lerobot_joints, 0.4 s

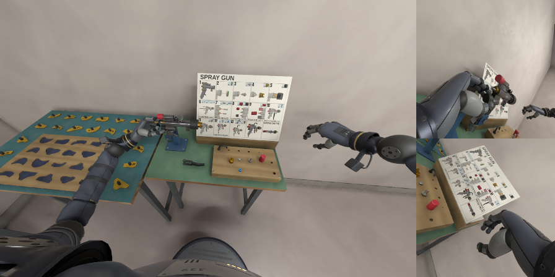R joints 52 85 -62 111 85 -24 -18, 545 -363 972, 41 1 -91, 72 60 34, 30, tips 15 24 125, 24 69 126, 6 69 125, -10 40 66, -22 39 59. L joints 8 36 0 85 142 -57 -28, 530 252 990, 4 -100 0, -88 -3 -47, 14, tips 16 -31 124, 24 -60 125, 6 -60 126, -10 -40 60, -21 -40 54. Torso joints 683. Base. Camera 128 8 1393, 67 8 -74, 12 -99 0
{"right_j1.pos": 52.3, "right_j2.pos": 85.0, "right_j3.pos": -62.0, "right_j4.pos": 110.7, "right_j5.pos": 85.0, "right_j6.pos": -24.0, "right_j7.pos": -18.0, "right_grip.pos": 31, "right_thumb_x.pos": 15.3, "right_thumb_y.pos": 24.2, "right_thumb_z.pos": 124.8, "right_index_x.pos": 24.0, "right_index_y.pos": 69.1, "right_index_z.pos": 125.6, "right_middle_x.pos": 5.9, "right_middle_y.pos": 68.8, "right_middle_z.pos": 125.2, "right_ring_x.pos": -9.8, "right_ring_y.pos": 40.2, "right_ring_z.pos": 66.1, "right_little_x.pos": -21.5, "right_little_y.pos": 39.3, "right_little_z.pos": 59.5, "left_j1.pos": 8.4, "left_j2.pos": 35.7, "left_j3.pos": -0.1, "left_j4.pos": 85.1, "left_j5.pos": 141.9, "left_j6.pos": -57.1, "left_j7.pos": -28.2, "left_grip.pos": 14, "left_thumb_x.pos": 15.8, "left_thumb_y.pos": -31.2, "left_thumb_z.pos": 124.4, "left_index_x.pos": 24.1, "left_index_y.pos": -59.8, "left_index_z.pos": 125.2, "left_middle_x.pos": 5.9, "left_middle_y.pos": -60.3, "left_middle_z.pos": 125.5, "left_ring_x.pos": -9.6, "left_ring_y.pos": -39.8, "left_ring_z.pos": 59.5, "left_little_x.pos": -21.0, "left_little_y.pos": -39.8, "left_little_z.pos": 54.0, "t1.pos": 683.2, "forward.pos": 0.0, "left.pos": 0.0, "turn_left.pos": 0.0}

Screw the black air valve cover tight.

{"right_j1.pos": 52.4, "right_j2.pos": 84.9, "right_j3.pos": -61.9, "right_j4.pos": 110.7, "right_j5.pos": 84.7, "right_j6.pos": -24.1, "right_j7.pos": -17.8, "right_grip.pos": 31, "right_thumb_x.pos": 15.4, "right_thumb_y.pos": 23.9, "right_thumb_z.pos": 124.8, "right_index_x.pos": 23.3, "right_index_y.pos": 69.7, "right_index_z.pos": 125.6, "right_middle_x.pos": 5.9, "right_middle_y.pos": 69.0, "right_middle_z.pos": 125.3, "right_ring_x.pos": -9.8, "right_ring_y.pos": 40.2, "right_ring_z.pos": 66.2, "right_little_x.pos": -21.3, "right_little_y.pos": 39.3, "right_little_z.pos": 59.6, "left_j1.pos": 11.0, "left_j2.pos": 31.4, "left_j3.pos": 2.2, "left_j4.pos": 80.2, "left_j5.pos": 142.3, "left_j6.pos": -64.4, "left_j7.pos": -37.6, "left_grip.pos": 0, "left_thumb_x.pos": 16.8, "left_thumb_y.pos": -55.2, "left_thumb_z.pos": 115.4, "left_index_x.pos": 21.7, "left_index_y.pos": -47.4, "left_index_z.pos": 120.5, "left_middle_x.pos": 5.2, "left_middle_y.pos": -47.8, "left_middle_z.pos": 119.6, "left_ring_x.pos": -9.7, "left_ring_y.pos": -39.9, "left_ring_z.pos": 58.1, "left_little_x.pos": -21.1, "left_little_y.pos": -40.8, "left_little_z.pos": 52.0, "t1.pos": 683.2, "forward.pos": 0.1, "left.pos": 0.0, "turn_left.pos": 0.0}
